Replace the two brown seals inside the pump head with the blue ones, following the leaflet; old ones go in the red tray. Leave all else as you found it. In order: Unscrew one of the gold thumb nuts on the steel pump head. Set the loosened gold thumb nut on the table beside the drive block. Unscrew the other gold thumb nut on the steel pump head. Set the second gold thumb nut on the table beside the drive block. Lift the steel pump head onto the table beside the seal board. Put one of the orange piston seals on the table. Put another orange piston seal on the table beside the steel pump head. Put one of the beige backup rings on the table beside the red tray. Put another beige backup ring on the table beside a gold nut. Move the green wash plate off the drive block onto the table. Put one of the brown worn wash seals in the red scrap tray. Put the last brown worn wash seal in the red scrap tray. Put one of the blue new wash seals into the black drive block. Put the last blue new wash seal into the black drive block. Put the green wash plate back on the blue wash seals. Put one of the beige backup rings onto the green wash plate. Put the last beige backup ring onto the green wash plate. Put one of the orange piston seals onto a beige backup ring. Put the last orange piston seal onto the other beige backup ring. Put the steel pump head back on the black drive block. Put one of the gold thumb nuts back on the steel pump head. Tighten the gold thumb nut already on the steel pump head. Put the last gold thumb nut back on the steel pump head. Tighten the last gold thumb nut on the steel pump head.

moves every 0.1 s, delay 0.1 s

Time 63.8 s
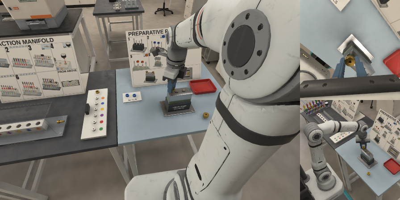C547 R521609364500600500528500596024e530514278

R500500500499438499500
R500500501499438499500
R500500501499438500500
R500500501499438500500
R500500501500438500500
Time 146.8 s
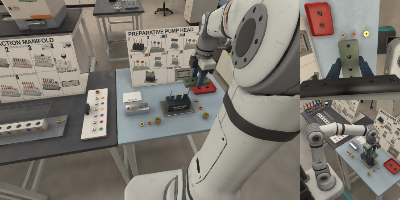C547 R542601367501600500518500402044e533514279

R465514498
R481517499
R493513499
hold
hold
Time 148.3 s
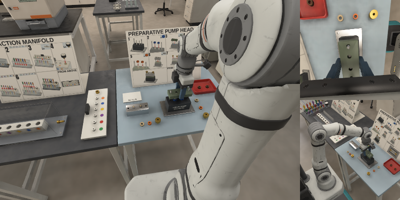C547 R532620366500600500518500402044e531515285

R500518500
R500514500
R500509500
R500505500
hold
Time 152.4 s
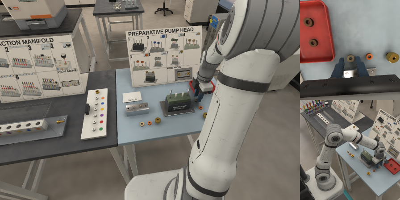C547 R560640378500600500518500402030e542522307

R500508499
R500504500
R500501500501500500500
hold
R500499500500500500486
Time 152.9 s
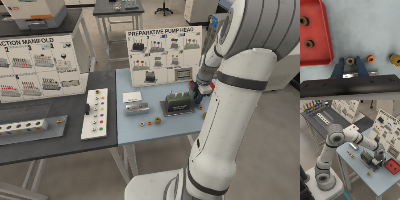C547 R560642377500600500518500402030e542523308

hold
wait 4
R500500500500500500496
hold
hold
R500490500
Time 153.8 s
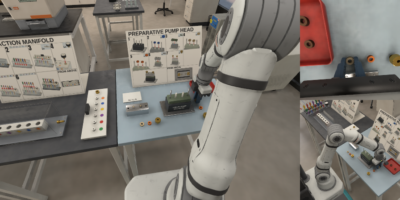C547 R560642377500600500518500402019e542523309

R500479499
R498466498
R496458497
R491453496
R486453494
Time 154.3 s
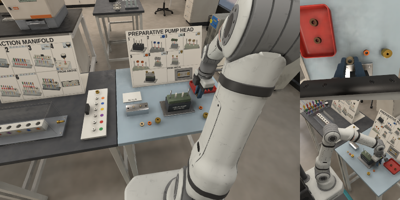C547 R559627377500600500518500402019e539518298

R479456491
R473461488500500500500
R466470485
R462480483
R466495485
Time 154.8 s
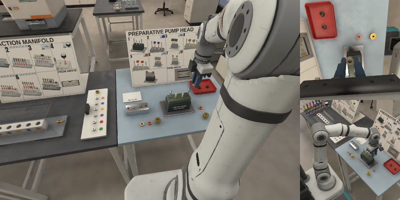C547 R545607371501600501518501402019e533514283

R474508489
R486518494
R495519498
R499512500
hold
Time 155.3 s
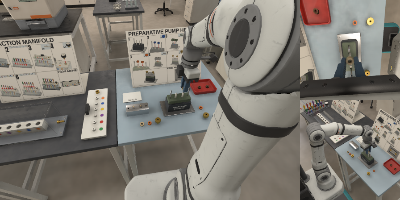C547 R536612367500600500518500402019e532514282

R500500500
hold
R500501500
R500504500
R500508500
R501510500
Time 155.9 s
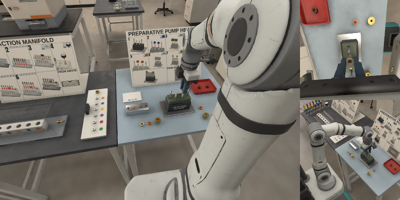C547 R536614367500600500518500402019e532514283

R501511500
R500513500
R500515500
R500514500
R500510500
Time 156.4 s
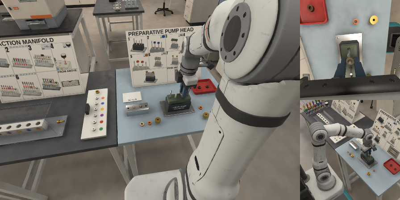C547 R536621367500600500518500402019e532515286

hold
R500501500
hold
hold
R500501500500500500510
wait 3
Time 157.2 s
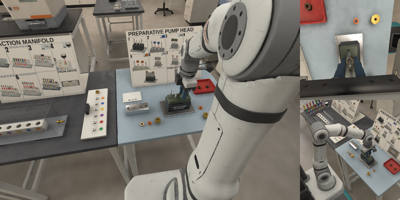C547 R536623367500600500518500402026e532515287

hold
hold
R500494500
R500485500
R500472500
R499460499
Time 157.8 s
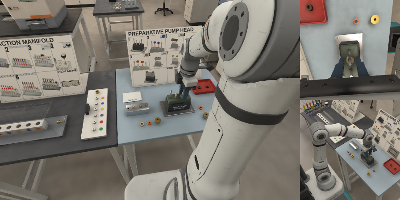C547 R536619367500600500518500402029e532515284

R493459496
R483468490
R471483484
R461497478
R457509475
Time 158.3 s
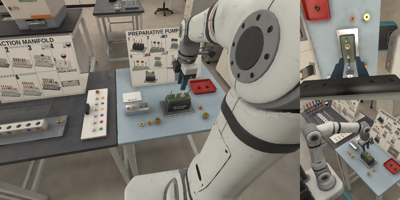C547 R527603362501600500518500402029e531513273

R456516475
R457521476
R458524476
R460528477
R462531478
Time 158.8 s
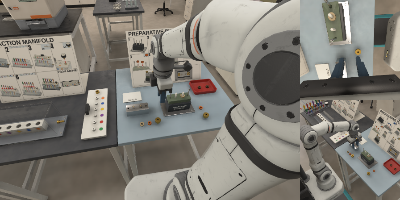C547 R505613349501600500518500402029e531513269

R464534480
R468536482
R475534486
R485529491
R493520496
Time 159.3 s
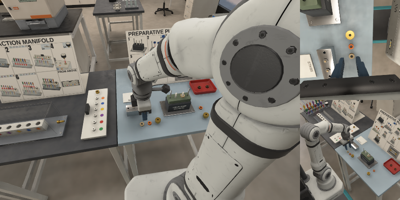C547 R490630340501600500518500402029e526514277

hold
hold
hold
R500500500
R500504500
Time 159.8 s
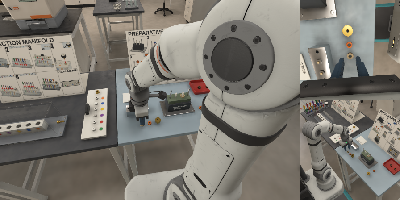C547 R489634339501600500518500402029e525514279

R500510500
R500515500
R500515500
R500513499
R500509500
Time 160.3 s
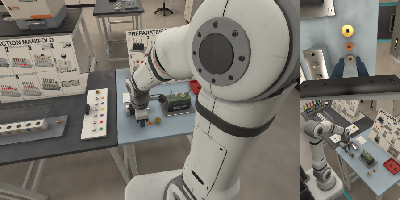C547 R489639339501600500518500402029e522515283

R500506500
hold
hold
R500500500500500500486
hold
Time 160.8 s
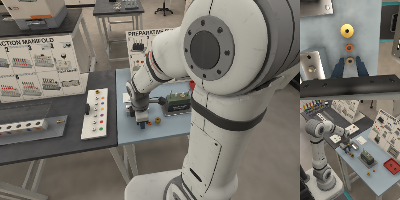C547 R489642339501600500518500402029e521515284

hold
hold
hold
hold
R500499500500500500496
hold
R500500500
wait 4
R501490500
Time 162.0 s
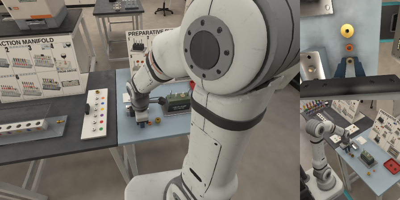C547 R489642339501600500518500402019e521515284

R503479502
R510468507
R519464512
R527463517500500500500
R531465520
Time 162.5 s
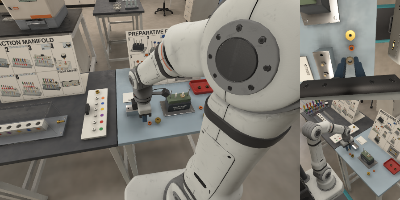C547 R494628343500600500518500402019e528514275

R533467522
R535469523
R536472524
R537475525
R538479526
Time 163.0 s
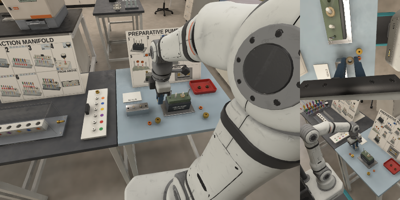C547 R512612354500600500518500402019e530513272

R538484525
R532495521
R524506515
R512515508
R504518503
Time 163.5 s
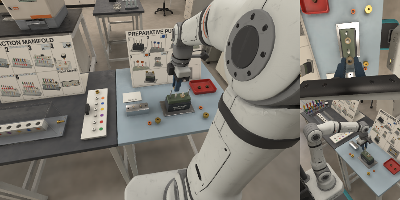C547 R527608365500600500518500402019e531514279

R500513500
hold
hold
R500500500
R500501500
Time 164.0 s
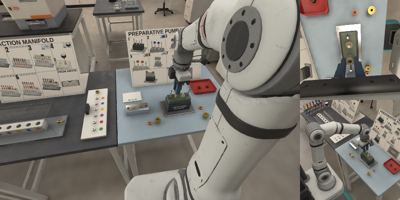C547 R528613365500600500518500402019e531514281

R500504500
R500507500
R501510500
R501511500
R500513500
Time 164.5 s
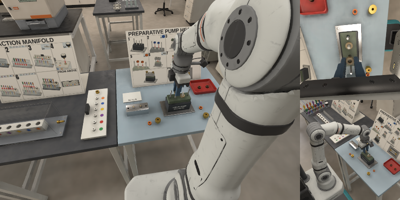C547 R528617365500600500518500402019e531514283

R500514500
R500512500
R500509500
hold
hold
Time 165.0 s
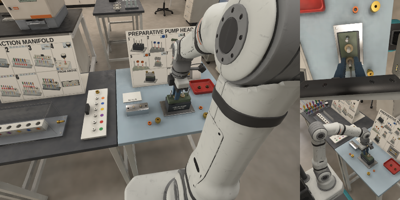C547 R528622365500600500518500402019e531515285

hold
R500500500500500500510
hold
hold
hold
R500498500
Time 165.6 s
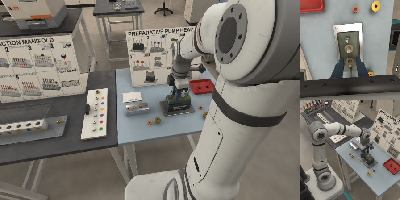C547 R528622365500600500518500402029e531515286

R500490500
R500479500
R501465500
R503457500500500500497
R512459499
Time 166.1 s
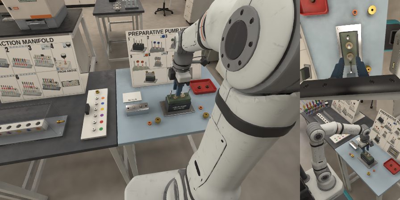C547 R528609365500600500518500402029e531514279

R524469499
R537487499
R545504499
R546519499
R543529499
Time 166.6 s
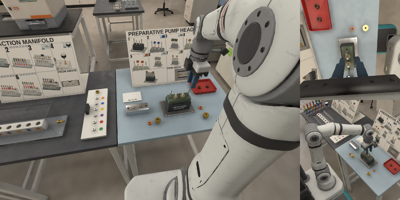C547 R547605365500600501518501402026e533514278

R537537498
R531542499
R523545499
R517545500
R509537499
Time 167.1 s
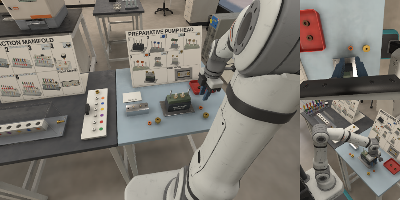C547 R561626365500600500518500402026e538516290

R504527500
R501514500
hold
hold
hold
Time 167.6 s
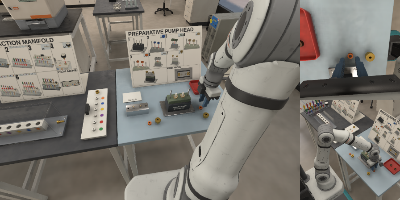C547 R563633365500600500518500402026e540517294

hold
R500507500
R500514499499500500500
R500518500
R500516500
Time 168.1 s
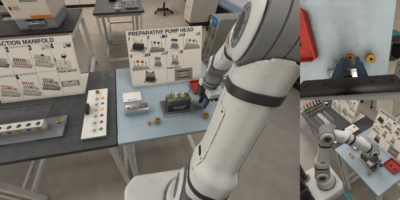C547 R562638364500600499518499402026e541518297

R500512500
R500508500
R500504500
hold
hold
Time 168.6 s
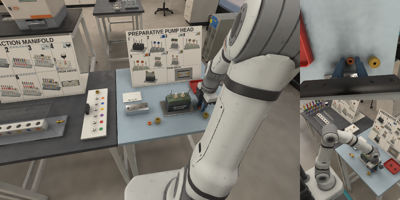C547 R562642365500600500518500402026e542519300

R500500500500500500486
hold
hold
hold
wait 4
R500490500
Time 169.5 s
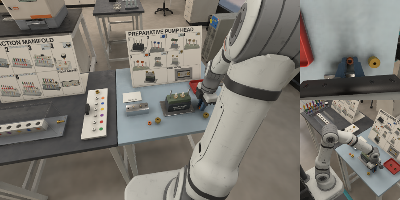C547 R562642365500600500518500402016e542519300

R499479500
R497466500
R495458500
R490453501
R485453501500500500500
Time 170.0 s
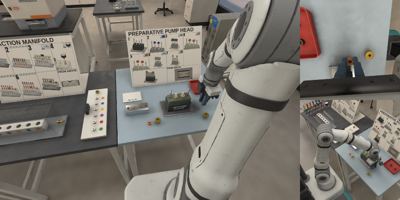C547 R561627365500600500518500402016e538516289

R477457502
R470461503
R463470504
R459480505
R463496504
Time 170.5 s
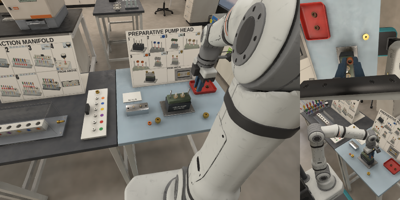C547 R546607366501600500518500402016e533514280

R471509503
R485517502
R495518501
R500512500
R500505499
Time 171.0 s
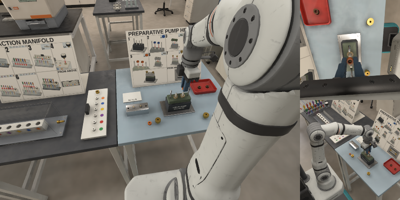C547 R536612367500600499518499402016e532514283

hold
hold
R500504500
R500509500
R500513500
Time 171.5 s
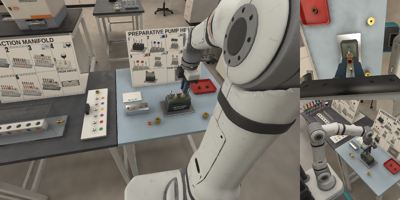C547 R536614367500600500518500402016e532515283

R500514501
R500513500
R500510500
R500505500501500500500
hold
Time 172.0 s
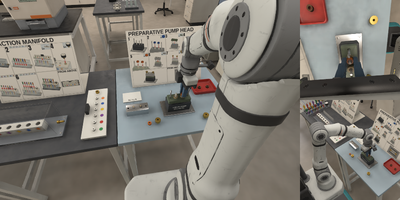C547 R536620367500600500518500402016e532515286

R500500500
hold
R500500500500500500510
hold
hold
hold
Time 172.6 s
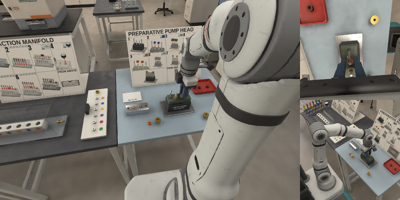C547 R536620367500600500518500402027e532515286

R500498500
R500489500
R500478500
R498466499
R495461496
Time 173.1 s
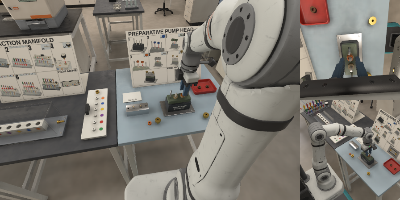C547 R536612367500600500518500402026e532514282

R484469489
R472483481
R463500476
R459512473
R459522473
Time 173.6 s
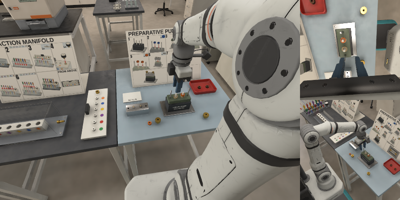C547 R521606357501600501518500402026e531513270

R460527473
R462531475
R464534476
R468538479
R473539482
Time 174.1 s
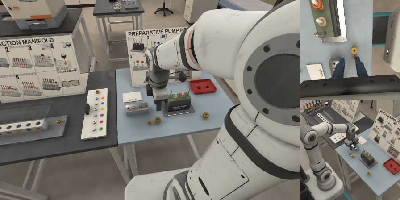C547 R503622344501600500518500402026e530513270

R482534488
R490526493
R497515497
R499506499
hold
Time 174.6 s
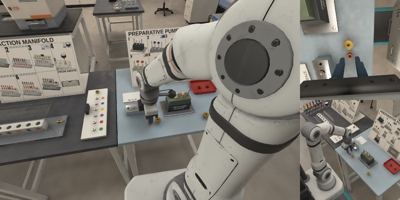C547 R498633340501600500518500402026e527514276

hold
R500507501
R500514501
R500517500
R500515499
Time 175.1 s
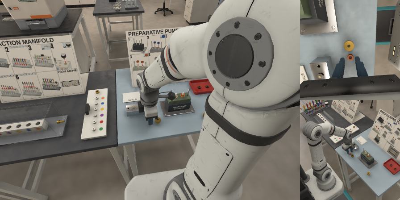C547 R497638341501600500518500402026e526514280

R500511499
R500508500
R500504501
hold
hold
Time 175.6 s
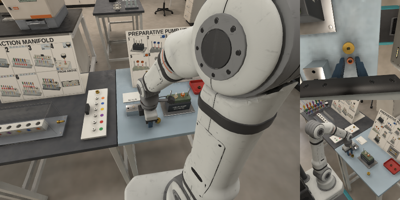C547 R497641341501600500518500402026e524515283

R500500500500500501486
hold
hold
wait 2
R500499500500500500495
hold
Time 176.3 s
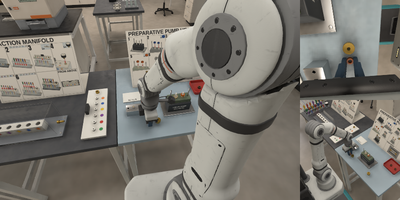C547 R497641341500600500518500402016e524515283

hold
hold
R500489500
R502477501
R508463506
R515456512
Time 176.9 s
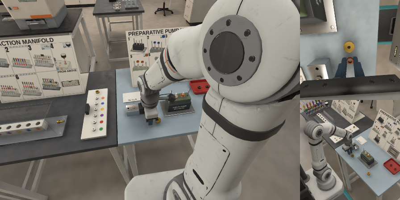C547 R498635341500600500518500402016e527514277

R523455518
R528458522500500499500
R532462525
R534466528
R537471530
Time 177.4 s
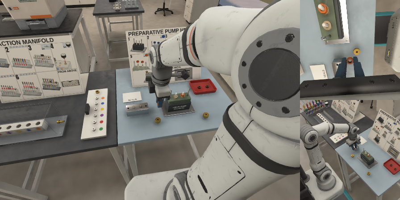C547 R511613352499600500518501402016e531513270

R538478531
R534491526
R526505521500500499500
R515516512
R505520505
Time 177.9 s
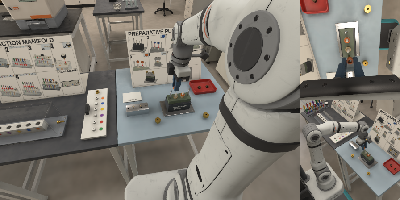C547 R527608365500600500518500402016e531514279

R501514500
hold
hold
hold
R500505499
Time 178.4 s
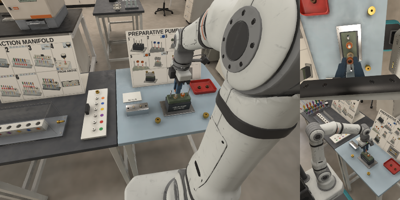C547 R528612365500600500518500402016e531514281

R500510499
R500513500
R499514500
R500513500
R500510500
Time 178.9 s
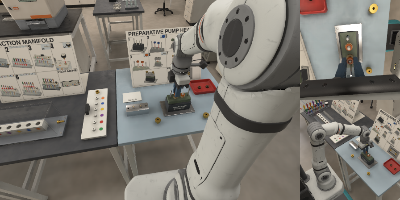C547 R528619365500600500518500402016e531515284

R500506500
hold
hold
R500500500499500500510
hold
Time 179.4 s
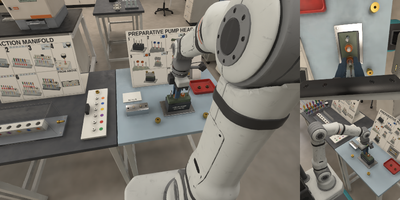C547 R528620365500600500518500402016e531515285

hold
hold
hold
hold
R500495500
R500486500
